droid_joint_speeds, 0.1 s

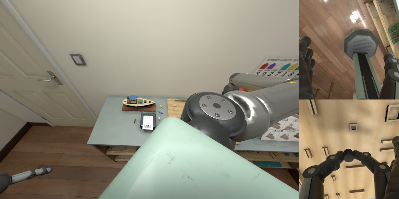R joints 87 129 -119 81 -63 7 -83, -15 -727 104, -4 4 -100, -58 81 6, 10, tips 0 -16 144, 23 81 144, 0 12 146, -23 88 141. L joints 125 45 -123 126 -70 15 -103, 432 222 303, 0 0 -100, 0 -100 0, 126, tips 0 76 145, 23 -74 147, 0 -74 147, -23 -74 147. Torso joints 842. Base. Head -51 49. Camera 101 -63 766, 42 -51 -75, -78 -63 0

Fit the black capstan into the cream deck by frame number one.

[-0.09, -0.05, 0.40, 0.66, -0.29, -0.23, 0.64, 1.00, 0.000, 0.000, 0.000, 0.000, 0.000, 0.000, 0.000, 0.000, 0.000, 0.000, 0.000, 0.000, 0.08, 0.01, 0.04, 0.00, -0.05, 0.10, 0.00, 0.00, 0.000, 0.000, 0.000, 0.000, 0.000, 0.000, 0.000, 0.000, 0.000, 0.000, 0.000, 0.000, -0.039, 0.000, 0.000, 0.00, 0.00, 0.00]
